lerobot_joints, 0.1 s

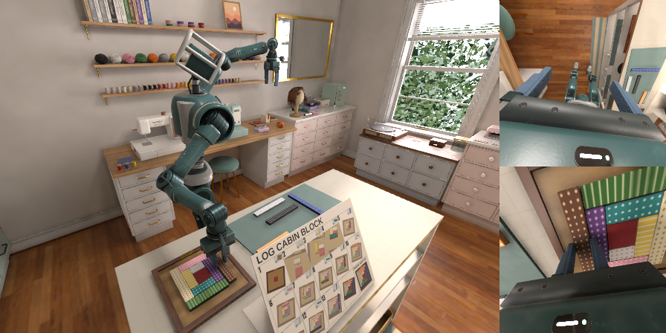R joints -52 14 79 97 -127 94 10, -75 -604 886, 0 0 -100, -97 -23 0, 29. L joints 141 6 -132 48 -33 104 -151, 513 117 1385, 0 0 -100, 0 -100 0, 110. Torso joints 499. Base. Camera -212 -1173 1555, 37 81 -45, 91 -41 0
{"right_j1.pos": -51.6, "right_j2.pos": 13.7, "right_j3.pos": 78.7, "right_j4.pos": 97.2, "right_j5.pos": -126.9, "right_j6.pos": 93.7, "right_j7.pos": 10.0, "right_grip.pos": 26, "left_j1.pos": 140.6, "left_j2.pos": 6.2, "left_j3.pos": -132.5, "left_j4.pos": 48.1, "left_j5.pos": -32.7, "left_j6.pos": 103.9, "left_j7.pos": -150.8, "left_grip.pos": 100, "t1.pos": 498.7, "forward.pos": 0.0, "left.pos": 0.0, "turn_left.pos": 0.0}

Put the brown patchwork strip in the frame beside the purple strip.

{"right_j1.pos": -51.5, "right_j2.pos": 13.7, "right_j3.pos": 78.5, "right_j4.pos": 97.0, "right_j5.pos": -127.1, "right_j6.pos": 93.4, "right_j7.pos": 9.9, "right_grip.pos": 21, "left_j1.pos": 140.6, "left_j2.pos": 6.2, "left_j3.pos": -132.5, "left_j4.pos": 48.1, "left_j5.pos": -32.7, "left_j6.pos": 103.9, "left_j7.pos": -150.8, "left_grip.pos": 100, "t1.pos": 498.7, "forward.pos": 0.2, "left.pos": 0.0, "turn_left.pos": 0.0}
